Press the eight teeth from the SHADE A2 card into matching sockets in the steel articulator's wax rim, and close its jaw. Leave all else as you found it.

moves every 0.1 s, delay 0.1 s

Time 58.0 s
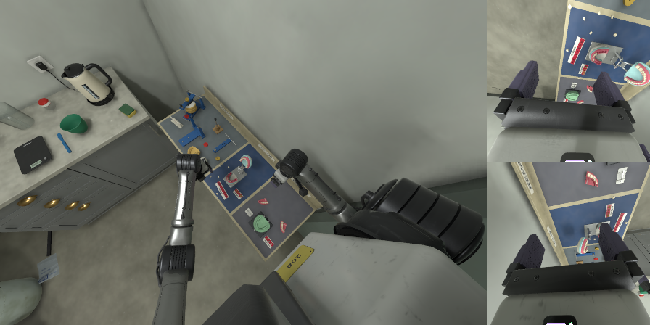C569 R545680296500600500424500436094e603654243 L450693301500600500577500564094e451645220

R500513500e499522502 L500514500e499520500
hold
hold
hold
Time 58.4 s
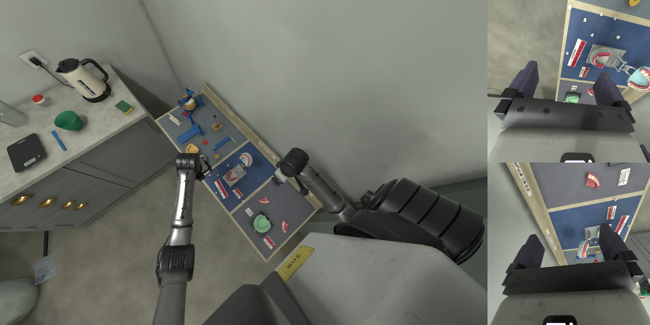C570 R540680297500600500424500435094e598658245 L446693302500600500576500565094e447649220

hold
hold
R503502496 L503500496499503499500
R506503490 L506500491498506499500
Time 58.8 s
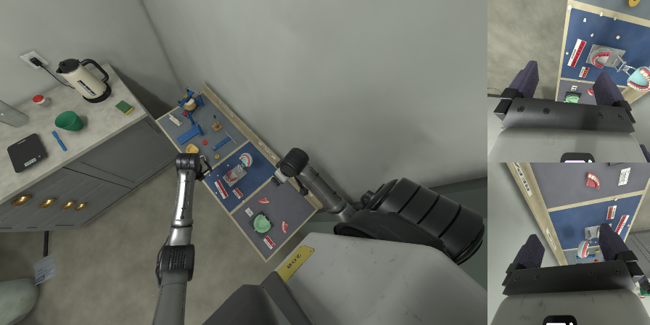C570 R540680297500600500424500435094e598658245 L446694301500600500576500565094e447649220

R512505480 L512500481497512498500
R517508472 L518499472495517497500
R523511462 L525499462493523496500
R527512456 L530499456491528496500
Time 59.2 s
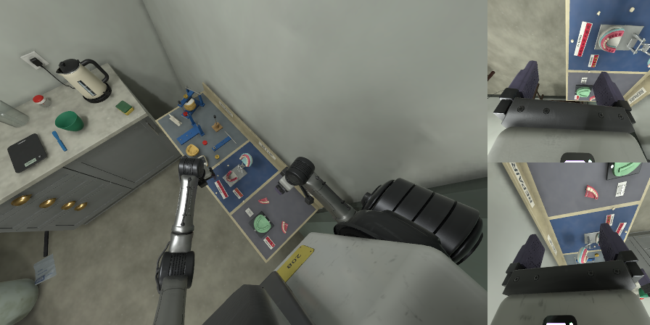C570 R546683288500600500424500435094e604654237 L452693292503600494587500548094e446651215

R530512452 L532499452490530497500
R530513452 L532499451490531498500e493507477
R530513452 L532498451490531498500e483501482
R528513454 L530498451489529500500e476495489
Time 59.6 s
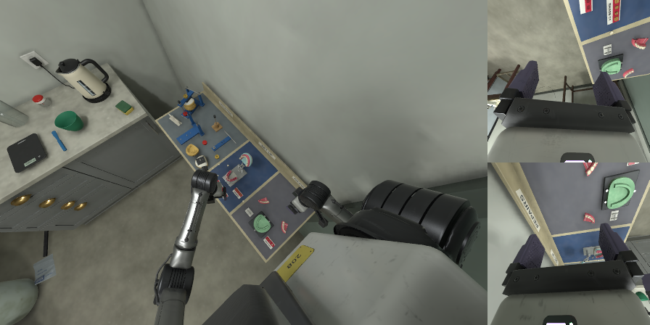C570 R558688268500600500424500435094e617639216 L465693273501598480600500506094e445655205

R525511459 L526498457490525501500e476492497
R521508467 L522499465492521501500e479490503
R514505478 L515499476495515501500e485492505
R508504487 L508500485497509500500e490494504
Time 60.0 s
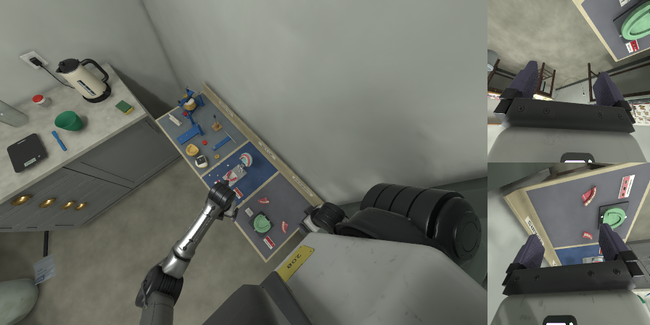C570 R568692252500600500424500435094e625621201 L476692256491595469596500472094e435653202

R503502494 L504500494498504500500e496497503
hold
hold
R500500501
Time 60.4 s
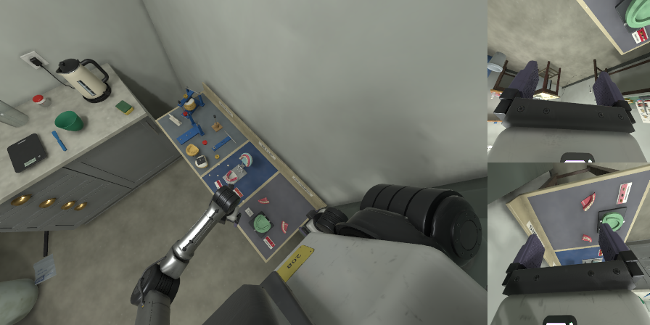C570 R570693249500600500424500435094e626617198 L477692253488594468594500466094e433651203

L500500500
hold
B502500497
B509500487
B518500472
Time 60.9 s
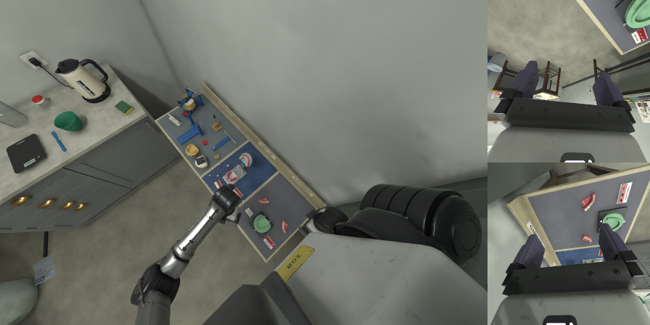C570 R570693250500600500424500435094e626617199 L477692253488594468594500466094e433651203

B528500457
B537502445
B544504435
B547505429
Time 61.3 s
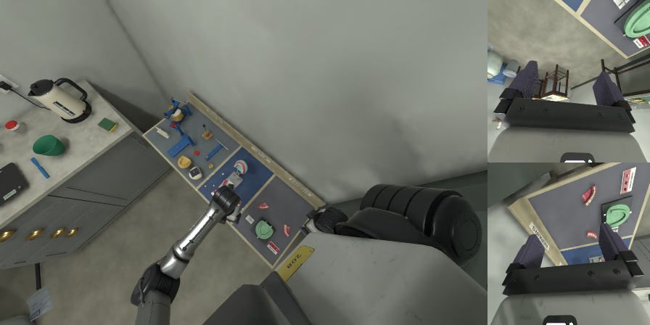C569 R569687251500600500423500437094e626611199 L477686256488594468593500464094e433646204

B549508425
B549511425
B546513429
B540514435
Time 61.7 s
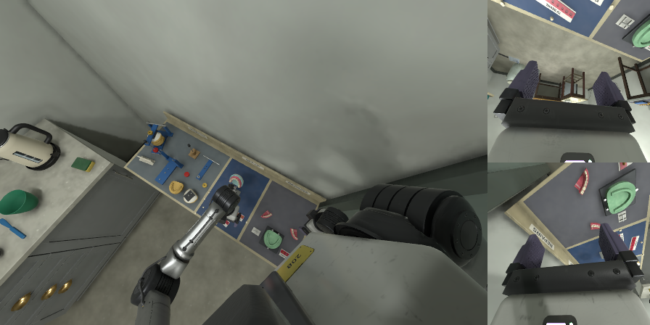C570 R569689250500600500422500438094e626612198 L476688257487594468593500463094e433647205

B533514444
B526512456
B517508470
L501500500 B508504485
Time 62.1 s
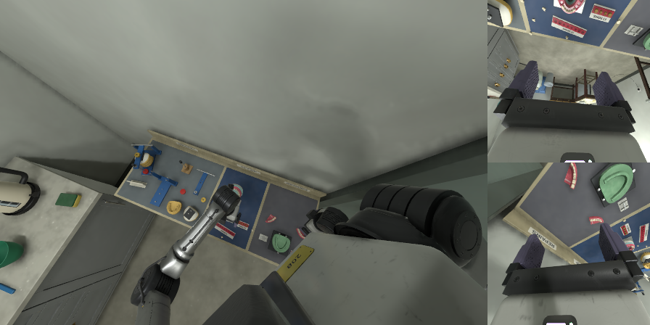C569 R573688252500600500423500436094e630612201 L480687257488594468594500466094e437646206

hold
hold
hold
hold
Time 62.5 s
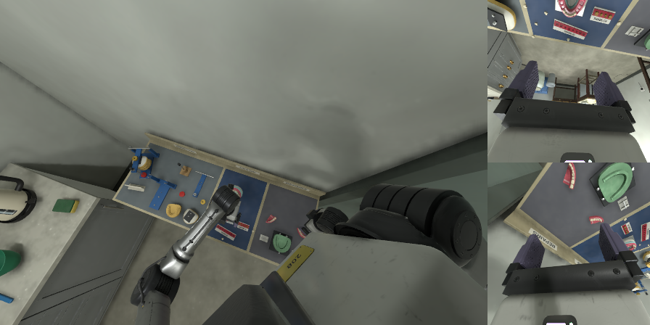C569 R574688252500600500424500435094e630612202 L481687256489594468594500467094e437646206

hold
L500503500
L500508500e496497503
L500516500e493494506
L499523500e492493507
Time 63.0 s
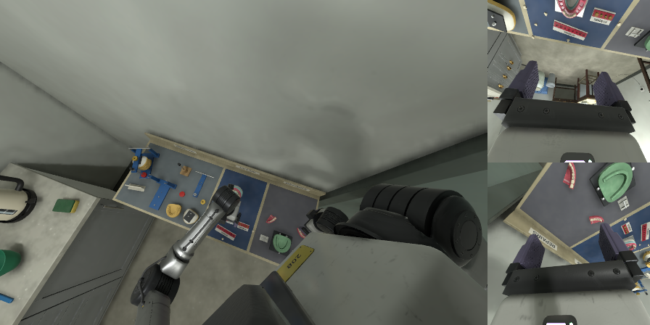C569 R574688252500600500424500435094e630612202 L481688256489594468594500467094e436646206

L499530500e495495506
L499534500e501499503
L499532500
L500527500
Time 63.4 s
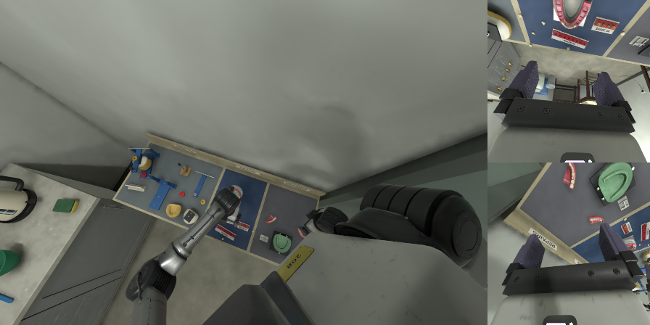C569 R574688252500600500424500435094e630612202 L481700256488594467594500467094e435644209

L500519500
L499511500
L499505500
hold
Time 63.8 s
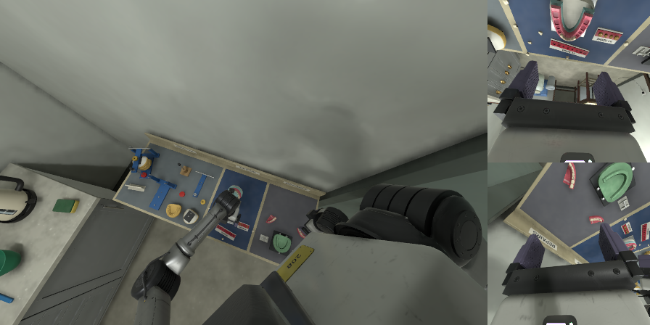C569 R574688252500600500424500435094e630612201 L480709256489594467594500467094e437645208

hold
hold
hold
L498502500501503500460
L495505501502507499460
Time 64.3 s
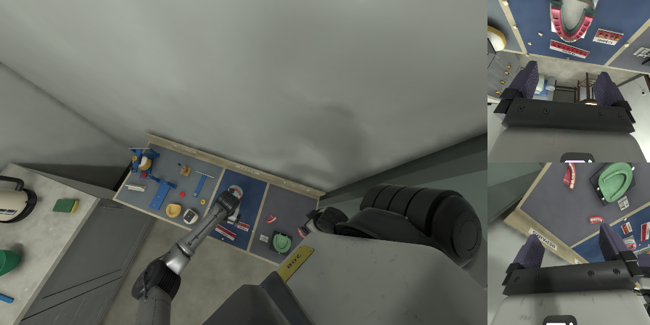C569 R574688252500600500424500435094e630612202 L480709256489594468594500467094e437645208

L490509503504513498460
L485514504506519497500
L480519505508526495460
L475524505509532493460
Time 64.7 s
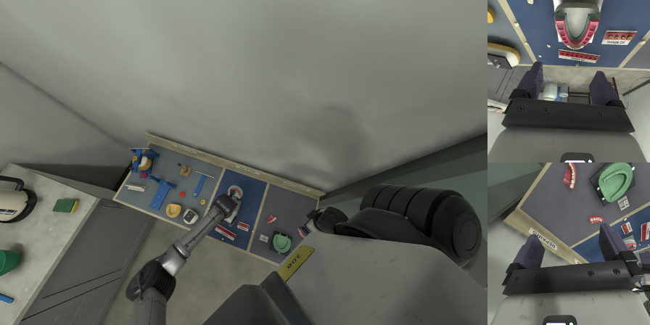C569 R574688253500600500424500435094e630612201 L476714257486596477585500447075e434644208

L471529505509536491460
L470531504508538490460
L470529504506537489464
L471526503505535489500e483488500
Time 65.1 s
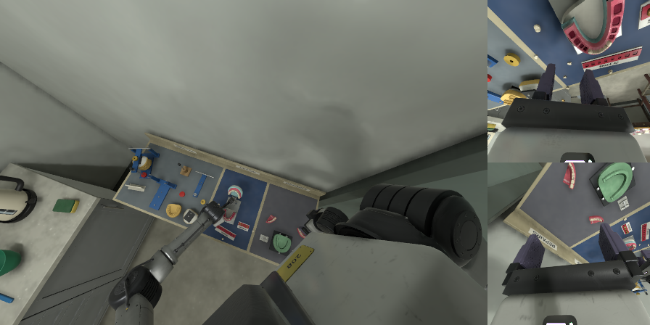C569 R574688252500600500424500435094e630612202 L464726259492600495546500411039e426640204

L474521503503530490500
L480516503502524491500
L487511502501516494500
L492506501501510497500
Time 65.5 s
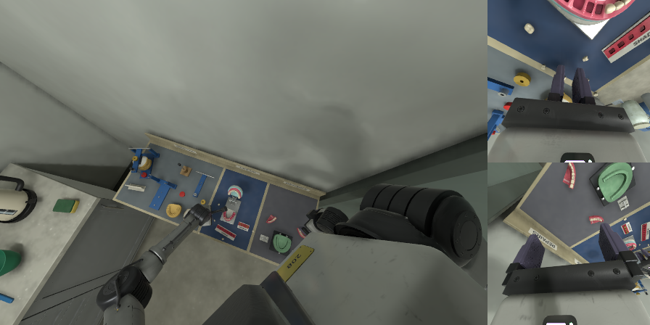C569 R574688253500600500424500435094e630612201 L454735260505600500508500400017e421636205

L496502500
L499501500
hold
hold
hold
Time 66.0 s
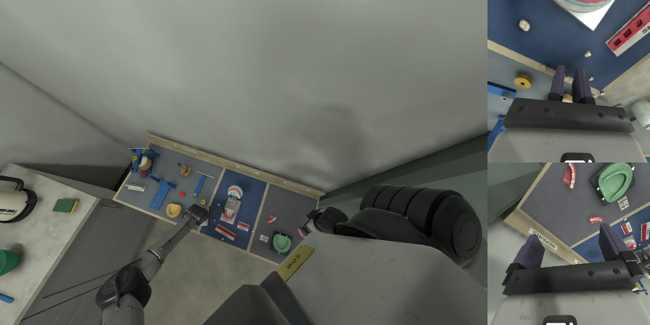C569 R574688252500600500424500435094e630612202 L452736260506600500502500400017e421636206

hold
hold
hold
L501500499
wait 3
L500502501500501499500
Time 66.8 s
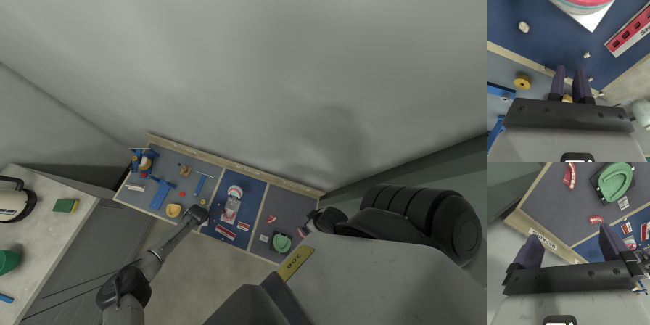C569 R574688252500600500424500435094e630612202 L453736260506600500502500400017e421636205

L500504501500502499500
L501507501500502500500
L501509500
L501509500
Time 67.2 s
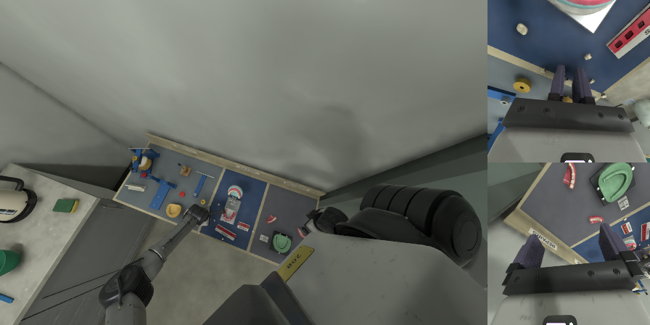C569 R574688252500600500424500435094e630612202 L453738260507600500500500400017e422636206

L499506500
hold
hold
L500500500500500500483
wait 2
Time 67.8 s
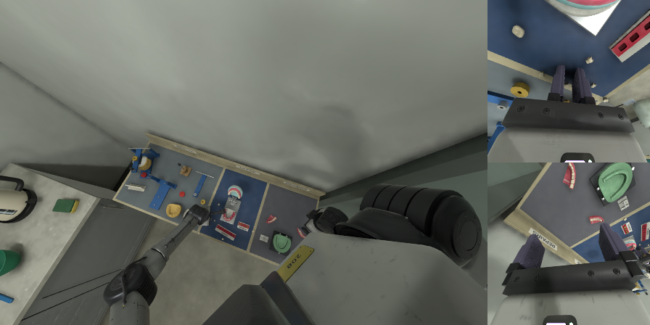C569 R574688252500600500424500435094e630612202 L453740260507600500500500400017e424638207

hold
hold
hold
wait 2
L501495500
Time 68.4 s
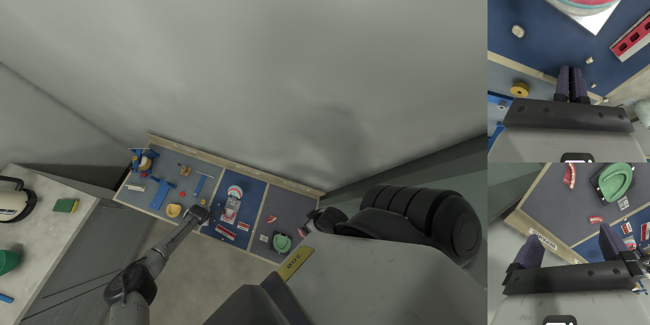C569 R574688252500600500424500435094e630612202 L452740260507600500500500400006e424638207

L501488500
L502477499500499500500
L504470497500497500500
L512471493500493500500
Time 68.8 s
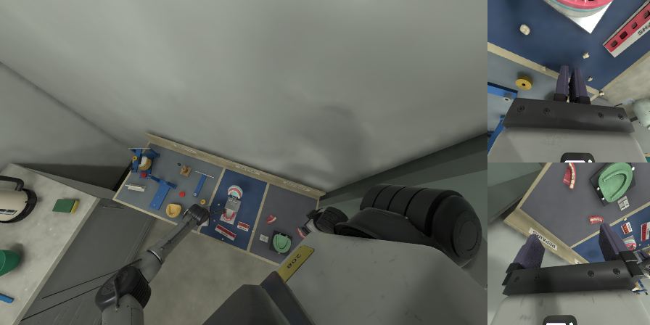C569 R574688252500600500424500435094e630612201 L453733260507600501501501400007e420636205

L521478488499488500500
L531488483499483500500
L536495479500479499500
L539499476501477498500
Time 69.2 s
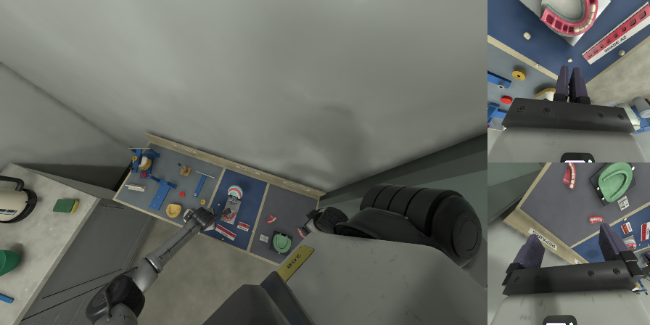C569 R574688253500600500424500435094e630612202 L463725255506600501520500402006e417635200

L539500475502477495500e512516475
L539499476505477490500
L538497476509477484500
L537497474515477478500
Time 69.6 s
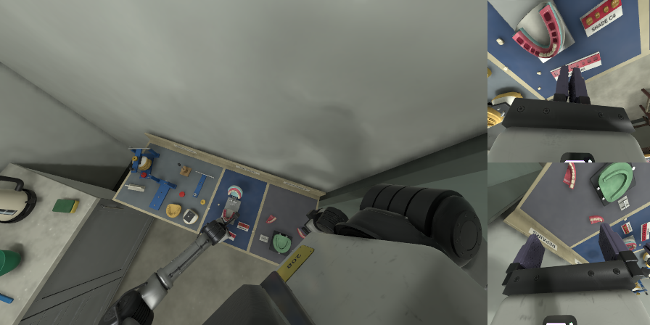C569 R574688253500600500424500435094e630612201 L479725245515598510552500414006e422642189

L536496474520477475500
L531495476524480475500
L526495479527483475500
L517498483528488477500
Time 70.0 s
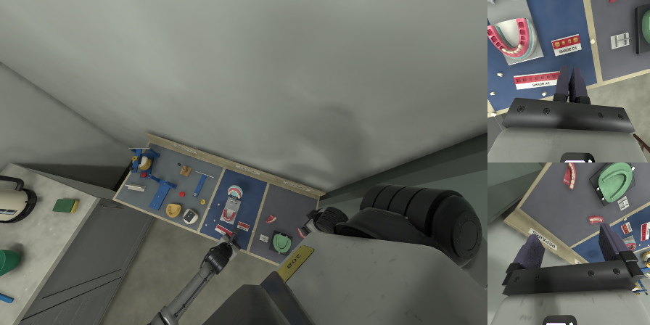C569 R574688252500600500424500435094e630612202 L494723235539580545576500435006e429646162

L510502487529493478500
L503508492529497480500
L498514496528499481500
L497518497524500483500
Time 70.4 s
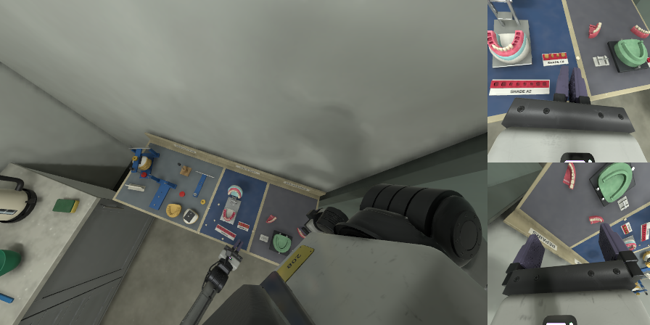C569 R574688252500600500424500435094e630612202 L497725230553541575582500442006e440648147

L497520498521500485500
L499517498516500488500
L499513498511500492500
L499509498506500496500
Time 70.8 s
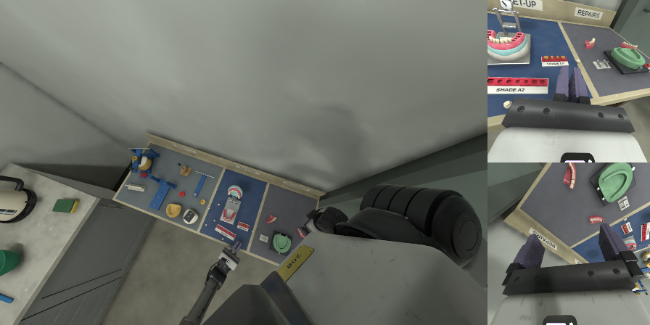C569 R574688253500600500424500435094e630612201 L496732229558507581582500442006e451655158

L499506499
L500504500
L500504501
L500503501
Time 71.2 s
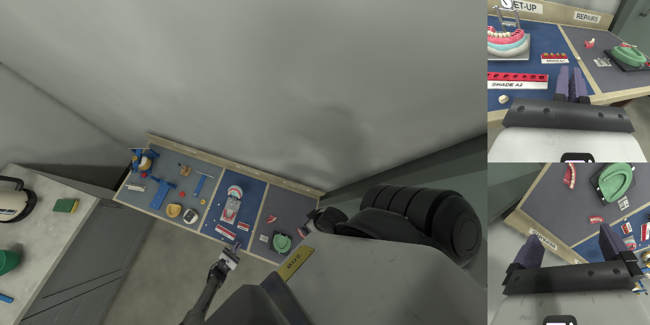C569 R574688252500600500424500435094e630612201 L496735228558503582582500442006e456657163

L499503501500500500511
hold
hold
L500502501
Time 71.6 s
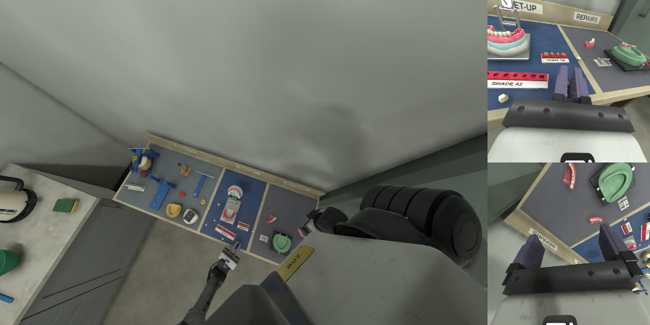C569 R574688252500600500424500435094e630612202 L496735228558503581581500442013e457657165

hold
hold
L501499500499500501500
L501498500498500502500
L500496500494500504500
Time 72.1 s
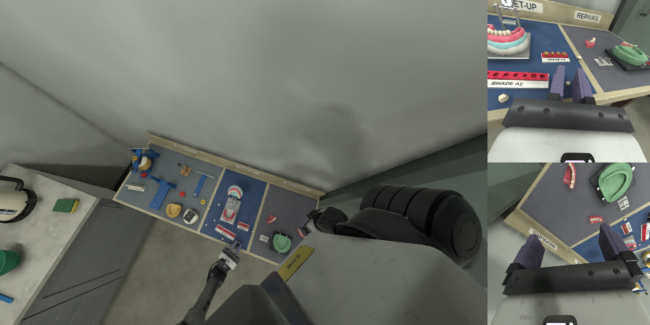C569 R574688253500600500424500435094e630612202 L496735228558504581581500442017e457657164

L500494501489500507500
L501494502483500512500
L502496503478500516500
L502499503474500519500
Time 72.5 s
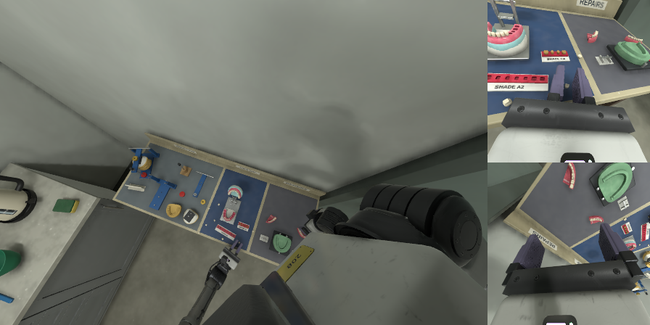C569 R574688252500600500424500435094e630612202 L496733229557522579581500442017e449654155

L502502503471500521500
L502504503470500522500
L502505503470500522500
L501505502470500521500
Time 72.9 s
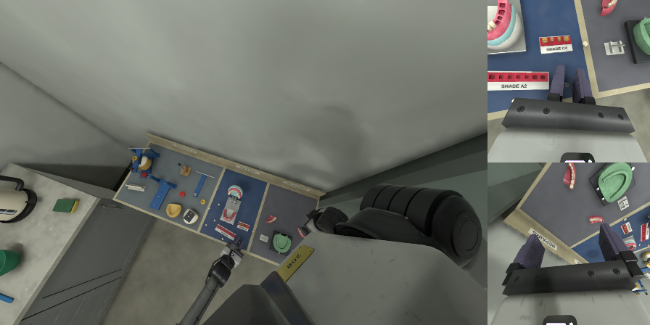C569 R574688252500600500424500435094e630612202 L497734230544566561581500442017e442650151

L501505502471500520500
L500505501475500518500
L500504500480500515500
L500503499485500511500
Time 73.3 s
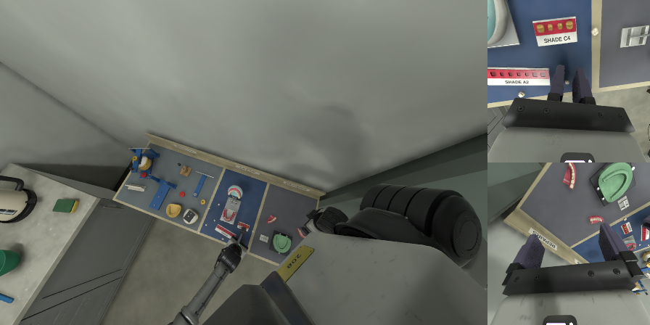C569 R574688253500600500424500435094e630612201 L498735231521593529582500442017e444653161

L500502500491500507500
L500501500496500503500
hold
hold
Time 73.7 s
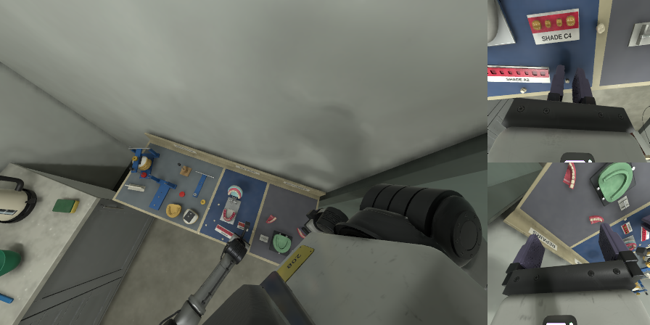C569 R574688253500600500424500435094e630612201 L498736231510598515582500442017e447655167

L500500501
hold
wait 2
L500503500500497500500
L500505500500495500500
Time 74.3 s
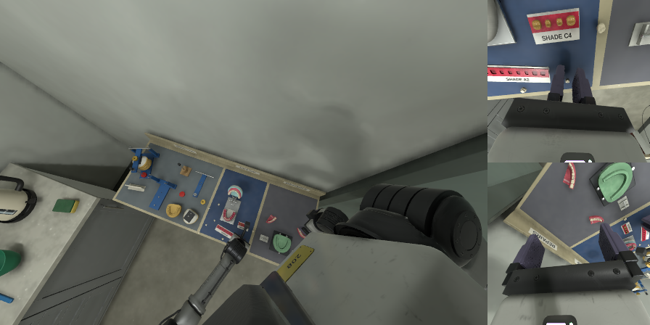C569 R574688252500600500424500435094e630612202 L498736231510598514582500442017e448655167

L500506499500496500500
L499506500500498500500
hold
L500501500
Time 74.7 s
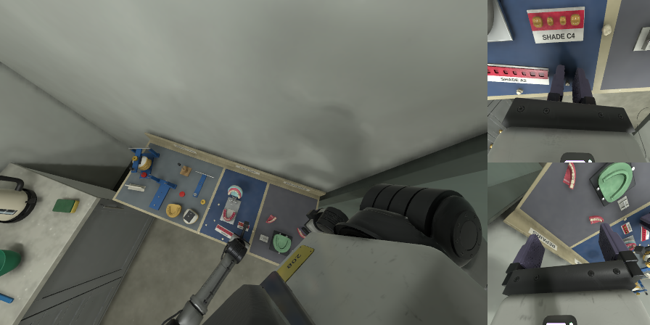C569 R574688252500600500424500435094e630612202 L498739231509598515585500447017e449656166

hold
L500500499500500500483
L500500500
hold
hold
